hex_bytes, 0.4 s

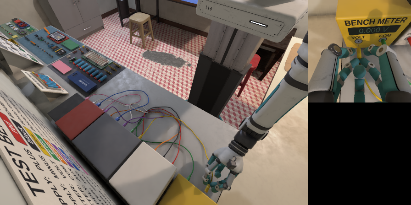R 195 619 81, -55 59 -59, -10 65 75, 23, tips 0 -29 147, 27 -9 146, 5 6 146, 12 -17 93, -8 -3 146. Base. Camera 669, -2 80 60, 100 3 0

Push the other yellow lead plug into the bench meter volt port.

80A7ED826800800800DDC800800800800800800800800800800800800800800800800800800
